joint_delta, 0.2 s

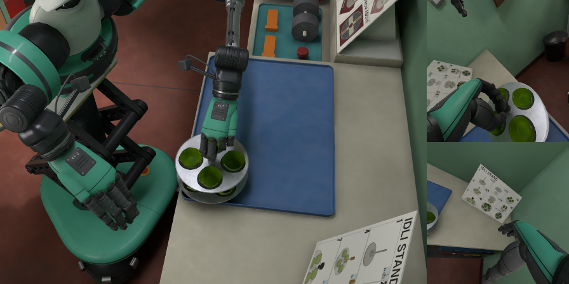R joints 30 98 16 113 93 -87 30, 448 -395 319, 0 0 -100, 99 -10 0, 96, tips 15 -12 123, 21 106 124, 4 106 125, -13 107 122, -28 104 102. L joints 106 22 -88 89 102 -57 -14, 508 -93 142, -1 0 -100, -20 98 0, 25, tips 15 -27 124, 24 -68 126, 6 -66 125, -10 -41 57, -21 -41 52. Torso joints 182. Base. Camera 828 -714 1073, -28 54 -79, 90 44 -1

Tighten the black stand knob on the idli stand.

R501497498501497499500500 L456437554364620371171486t501486496i499510498m500506498r499499499l500500500 T501 B500500500
